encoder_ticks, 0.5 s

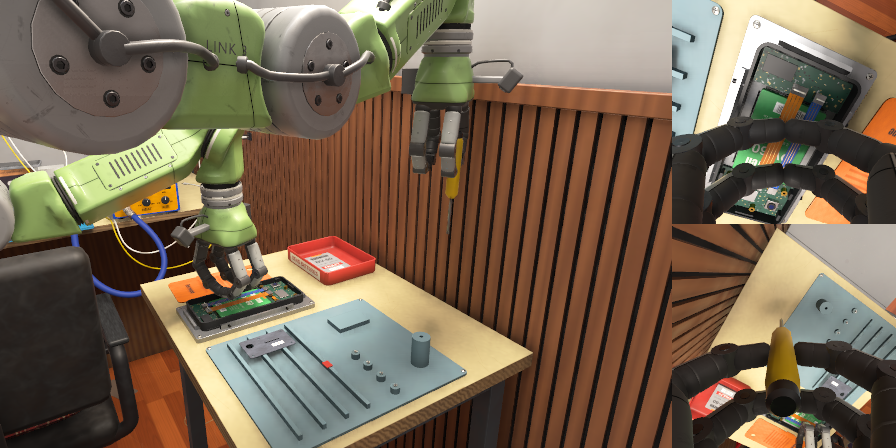R joints -12 36 36 46 105 165 -91, 627 -86 1061, 0 0 -100, -89 -46 0, 11, tips 19 -14 130, 18 13 131, -18 6 130, -18 -6 130. L joints -7 -13 33 88 127 137 59, 440 158 858, 2 2 -100, -24 97 1, 0, tips 18 6 131, 18 -6 131, -18 -6 131, -18 6 131. Torso joints 769. Base. Camera 116 -478 1218, 61 72 -34, 76 -65 0
1916,2458,2456,2576,3240,3923,1014,11,19,-14,130,18,13,131,-18,6,130,-18,-6,130,1965,1899,2429,3052,3490,3608,2715,0,18,6,131,18,-6,131,-18,-6,131,-18,6,131,769,0,0,2048

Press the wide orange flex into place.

1916,2456,2459,2575,3239,3925,1013,0,18,-6,126,23,-1,123,-18,-5,122,-18,6,122,1968,1917,2457,2993,3506,3606,2474,0,18,5,130,18,-3,129,-18,-3,129,-18,3,129,770,0,0,2048
